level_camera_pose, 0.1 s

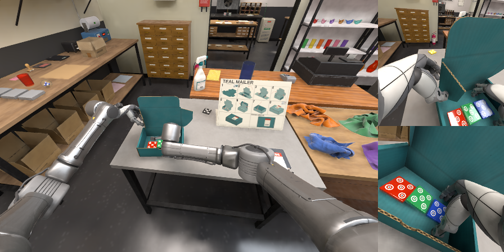R -93 647 556, 0 100 2, -2 -2 100, 85, tips 10 -2 133, 25 98 136, 6 99 135, -11 101 131. L -252 527 621, 60 80 1, 1 0 -100, 44, tips 14 -22 134, 25 -85 135, 6 -80 135, -11 -82 132. Base. Head 3 42. Camera 664, 0 68 74, 100 0 0
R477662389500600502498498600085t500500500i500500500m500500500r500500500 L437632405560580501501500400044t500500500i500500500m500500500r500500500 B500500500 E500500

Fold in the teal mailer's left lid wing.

R477665389500600503499497600070t501509501i500499500m500500501 L440632406563577501501500400038t500498500i500505500m500505500r500506500
